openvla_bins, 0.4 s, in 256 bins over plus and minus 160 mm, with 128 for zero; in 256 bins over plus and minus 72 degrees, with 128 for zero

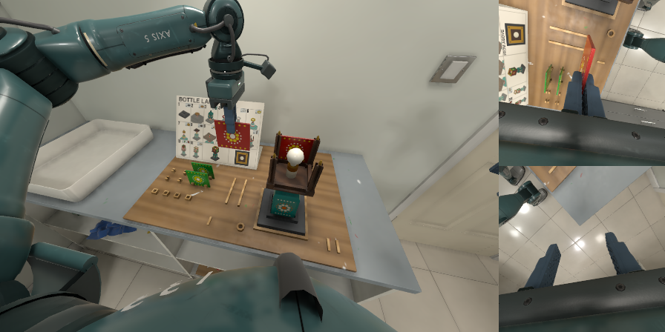R 425 23 273, -1 73 68, 64 -52 56, 63. L -46 -100 428, 0 73 68, -21 67 -71, 3. Base. Head 12 43. Camera 567, 0 -73 -68

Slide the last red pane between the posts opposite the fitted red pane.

128 128 128 128 128 128 145 184 125 80 128 128 128 1 128 128 128 128 128
